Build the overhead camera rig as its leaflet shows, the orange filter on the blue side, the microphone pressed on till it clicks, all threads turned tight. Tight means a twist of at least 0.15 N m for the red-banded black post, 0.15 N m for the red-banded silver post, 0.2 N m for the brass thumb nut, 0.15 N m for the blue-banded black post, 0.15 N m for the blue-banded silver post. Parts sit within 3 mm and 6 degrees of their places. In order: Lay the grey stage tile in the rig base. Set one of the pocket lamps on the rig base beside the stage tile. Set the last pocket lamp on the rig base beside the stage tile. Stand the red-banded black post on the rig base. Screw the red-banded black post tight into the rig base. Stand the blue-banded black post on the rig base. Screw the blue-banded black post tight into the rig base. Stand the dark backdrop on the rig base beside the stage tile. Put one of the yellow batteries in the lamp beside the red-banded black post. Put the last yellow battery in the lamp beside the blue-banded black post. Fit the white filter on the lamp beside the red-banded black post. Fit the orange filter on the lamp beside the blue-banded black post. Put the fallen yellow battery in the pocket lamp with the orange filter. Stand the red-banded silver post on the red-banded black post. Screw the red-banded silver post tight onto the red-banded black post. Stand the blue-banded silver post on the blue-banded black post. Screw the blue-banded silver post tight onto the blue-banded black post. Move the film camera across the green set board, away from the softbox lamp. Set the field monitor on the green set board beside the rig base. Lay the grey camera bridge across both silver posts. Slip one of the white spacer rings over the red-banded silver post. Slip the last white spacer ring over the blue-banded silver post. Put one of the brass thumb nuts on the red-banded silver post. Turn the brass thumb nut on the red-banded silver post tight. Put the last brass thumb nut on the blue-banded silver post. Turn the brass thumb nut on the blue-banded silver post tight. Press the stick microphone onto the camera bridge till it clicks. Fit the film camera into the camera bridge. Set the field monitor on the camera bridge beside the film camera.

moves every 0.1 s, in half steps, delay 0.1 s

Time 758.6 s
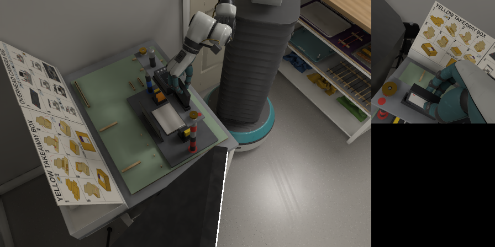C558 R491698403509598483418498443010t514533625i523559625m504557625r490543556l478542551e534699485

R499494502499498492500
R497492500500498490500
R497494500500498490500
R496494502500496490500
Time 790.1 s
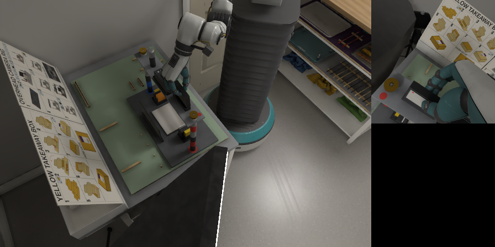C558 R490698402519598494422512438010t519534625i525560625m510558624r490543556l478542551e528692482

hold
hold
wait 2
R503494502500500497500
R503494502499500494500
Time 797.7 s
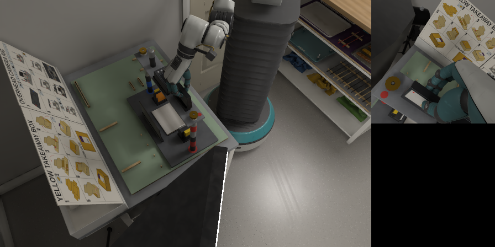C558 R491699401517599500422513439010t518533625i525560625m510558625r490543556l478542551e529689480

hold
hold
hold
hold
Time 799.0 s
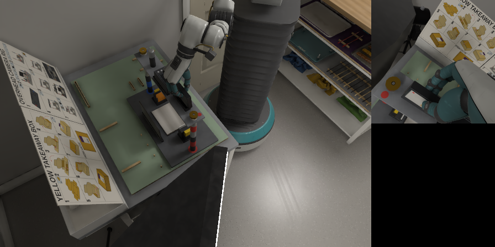C558 R491699401517598500422514439010t518534625i525560625m510558625r490543556l478542551e529689480

R502494501
hold
R500500503
hold
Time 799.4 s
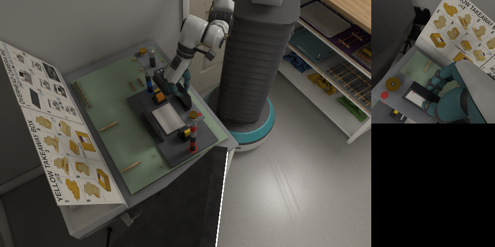C558 R491699401517598500422514439010t518533625i525560625m510558625r490543556l478542551e529688480

R503500502
hold
R506498499
R504496501
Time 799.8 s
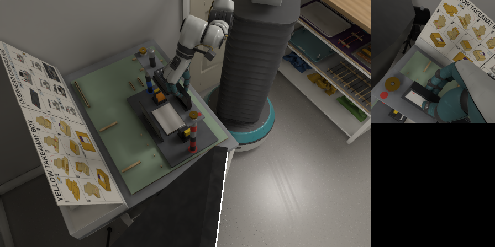C558 R491699401517598499422513439010t517533625i525559625m510558625r490543556l478542551e529689480

R504494505
hold
R504492505
hold
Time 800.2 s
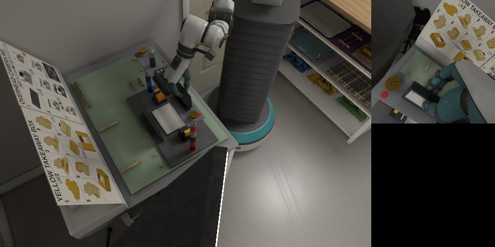C558 R491699402517598500422514439010t517533625i525559625m510558625r490543556l478542551e529689480

R502496504
hold
R503500502
hold
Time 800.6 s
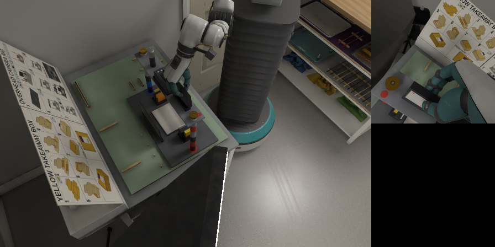C558 R491699402517598500422514439010t517533625i525559625m510558625r490543556l478542551e529689480

R503500500
hold
R504498501
R507496500t501529488i498492497
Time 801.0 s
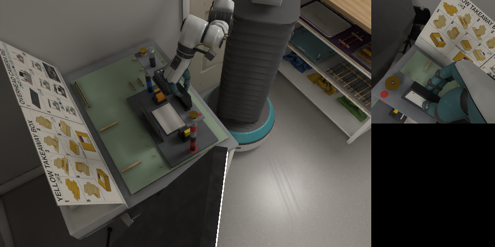C558 R491699402517598500422514439010t517533625i525559625m510558625r490543556l478542551e529689480

R507494500
R506494499
R504492498
R503494500
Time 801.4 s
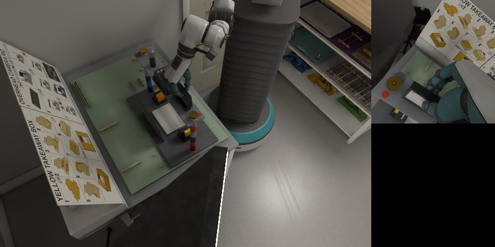C558 R492699401517598500422514439010t518533625i525560625m510558625r490543556l478542551e530689480

hold
R502498504
R502498504
R502500504
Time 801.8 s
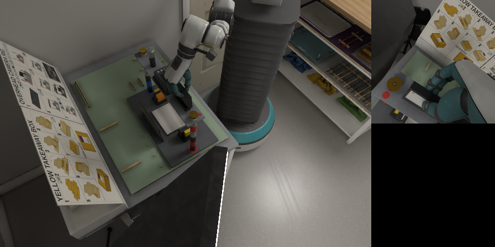C558 R492699401517598500422514439010t518533625i525560625m510558625r490543556l478542551e530688480

R503500502
R502500501
hold
R504496498
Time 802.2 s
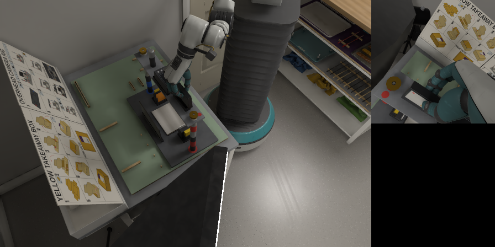C558 R491699401517598499422513439010t518533625i525559625m510558625r490543556l478542551e530689480

R503494500
R502496501
hold
R500498503
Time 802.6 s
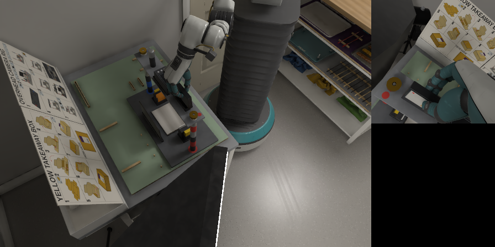C558 R491699401517598500422514439010t518533625i525559625m510558625r490543556l478542551e530688480

R502500504
hold
R504500501
hold
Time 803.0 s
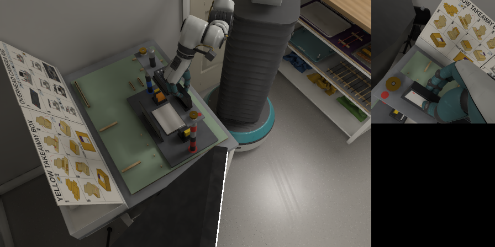C558 R491699401517598499422513439010t518533625i525559625m510558625r490543556l478542551e529689480

R503500500
hold
hold
R504498501
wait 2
